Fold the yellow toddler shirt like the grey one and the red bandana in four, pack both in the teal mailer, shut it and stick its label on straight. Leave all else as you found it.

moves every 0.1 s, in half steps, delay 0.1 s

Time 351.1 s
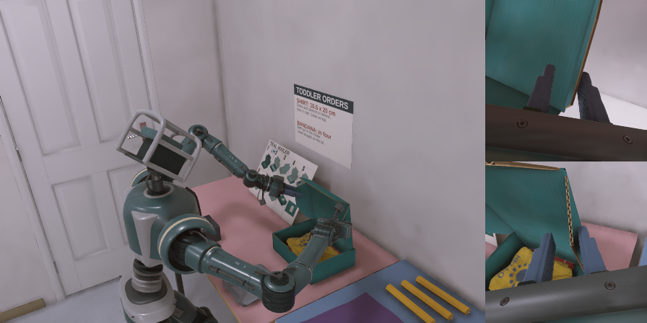C524 R574708563544535583588500453029e510686454 L545708618593534488513500599029e439651660

R486502509502494499504 L498502484498506501504
R487502511 L501502485500506500500
R489502510500496500500 L500502483
R487502511498494501500e503494503 L500502483500504500500
R487502511501494502504 L500502483500506500504
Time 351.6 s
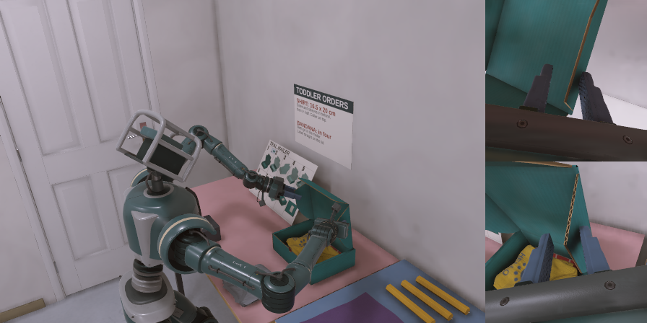C524 R571708564541534584590500456033e510686454 L545708615593534485516500599033e440651660

R489502510 L501502485500506500500
R489502510500496500500 L502504487501506502500
R489502510498494501500 L501504485
R489502510 L502504487500504500500
R493502509500496500500
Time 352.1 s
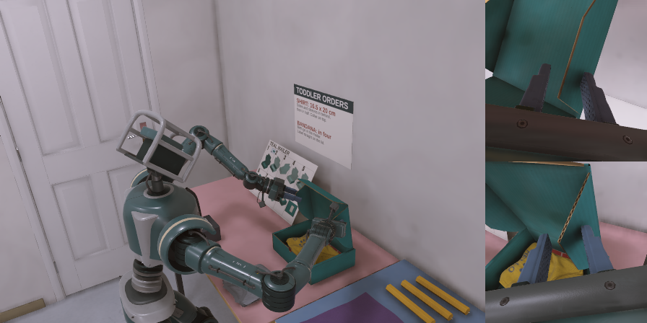C524 R569709566539535585591500459037e510686454 L545708612592534482520500598038e440652660

R496502506500498500503 L501502496
L501502496498502501503
hold
R499500504500498500500
hold
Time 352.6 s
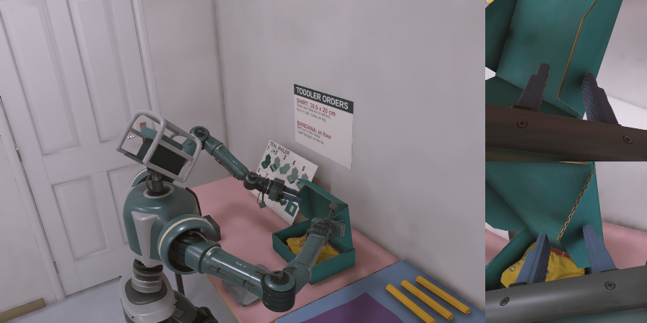C524 R568709566538534586591500459041e510686454 L545708612592534481520500598041e440652660

hold
hold
R494502500500498500500 L497502497501502502500
R489504498500496500500 L492506494
R488506496 L489508493502504499500
R489508498500496500500 L488508491
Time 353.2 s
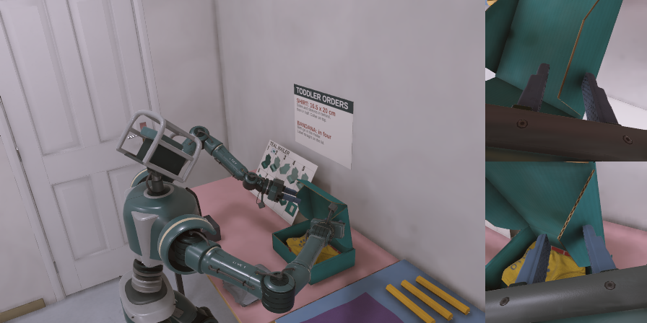C524 R567709566537534586592500460041e510686453 L544709611592535481521500598041e440652660

R488508496500496500500 L488508491500504500500
R485508495500496500500 L488508491
R485510495500494500500 L488510491501504502500
R486510496 L486510490
R487510494501496497500 L487512492500504500500
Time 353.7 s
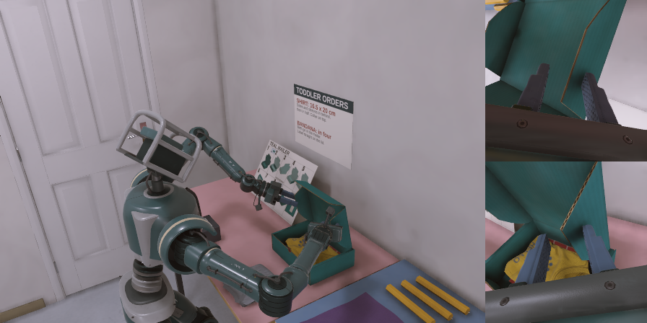C524 R564712564534534588593500464041e507687451 L540711609591535478523500597041e439653662

R487512492 L487512492499504498500
R487512494500496500500 L487514492499504498500
R485512495500496500500 L487514492499504498500
R485514495502496499500 L485514493
R487514494 L485514493500504500500
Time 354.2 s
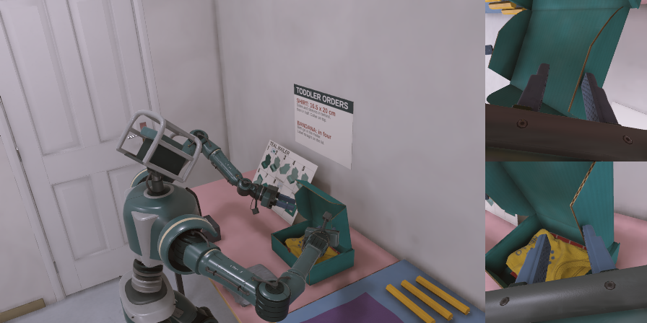C524 R560715562532533589594499466041e506688449 L537714607591533476526500597041e438657664

R489514493502498499500 L487514494
R489514493502496499500 L488514496499504498500
R489514493 L488514496
R489516493500496500500 L488514496499502498500
R489514493 L490514495499504498500
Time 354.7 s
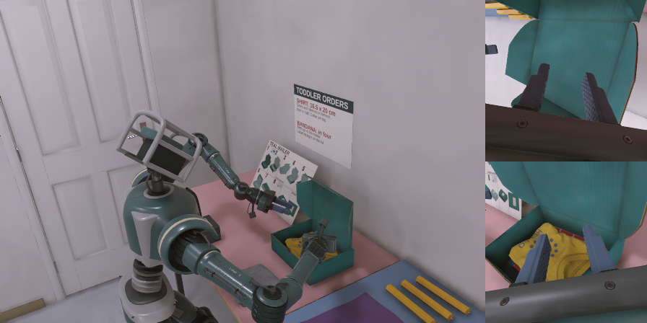C524 R557719560529532590595499470040e503691446 L533719606591532473529500596041e436662666

R491516493502498499500 L490516495
R492514494502498499500 L490516497499502498500
R492516494502496499500 L490514495
R492514496 L492514496500502500500
R492514496501498502500 L492514496500504500500
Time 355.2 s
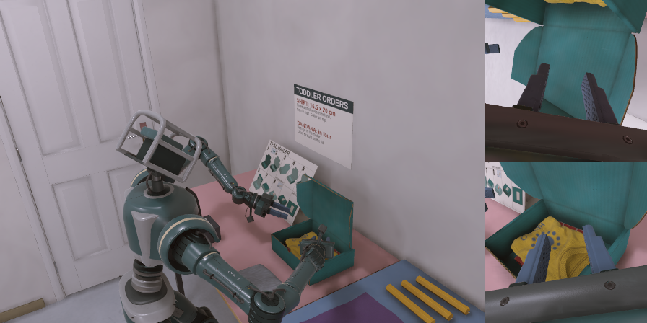C524 R554723558527530591596499472040e501694445 L530723604590531470531500595041e435667668

R492512496501498502500 L492514496499504498500
R492514496502498499500 L492512496
R494514496502498499500 L495512498
R497510497 L495510498500502500500
R497506499500498500500
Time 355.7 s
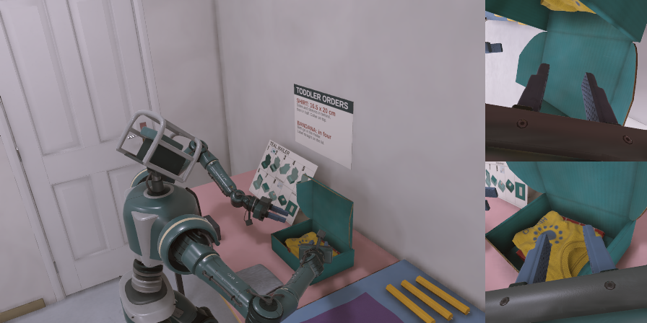C524 R552726557525529592596500474040e499697444 L528726603590530468533500594041e435671669

R498502501 L498502501
hold
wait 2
R501496502502500499500
R502488506504502499500
R503476509508504497500e504488501
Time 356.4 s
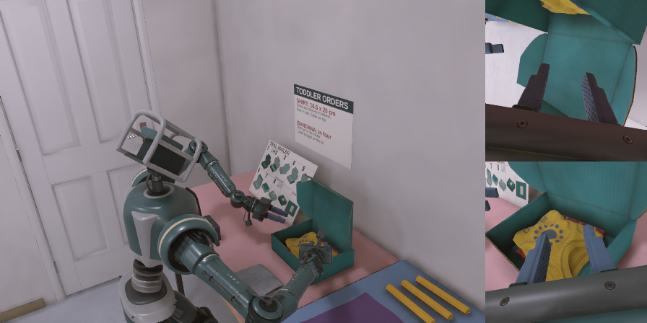C524 R552726558525528593597500474040e499698444 L528726604590530468534500594041e434671669

R505462513509506497500e507482502
R507452514512508498500e507484502
R508444516516510497500e507484502
R509440514516514497500e510474503
R512438511515518499500
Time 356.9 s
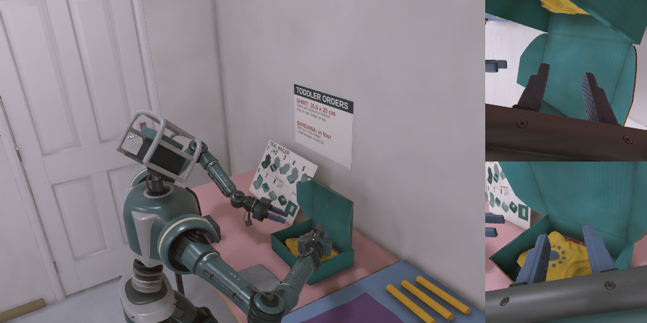C524 R554714561533517593594501467040e501692445 L528726604590530468534500594041e434671669

R515442505513520500500
R515448499509522501500e504474499
R516456492506524504500
R516468486501526508500
R514480480495528510500
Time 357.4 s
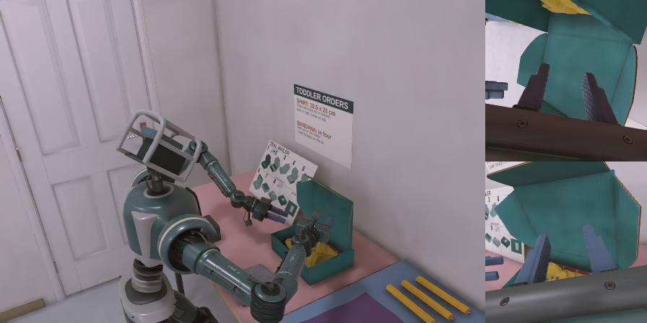C524 R558700561551510585585506448040e503684445 L528726603590530468534500594041e434671669

R508492476491528510500
R505504471488526513500
R499514466484524514500e494470496 Le500498500
R494520464480520516500e492466494
R491522463478518516500e492472494
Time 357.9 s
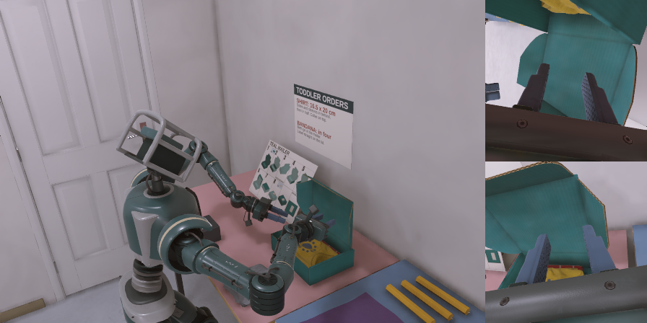C524 R560700554568526568569507428040e502676444 L528726604590530468534500594041e434671669

R487524464480516516500e494482494
R484524467482512515500e492482496
R484524472483510512500
R486518479484506510500 L500502500500500500500
R490510484490504508500
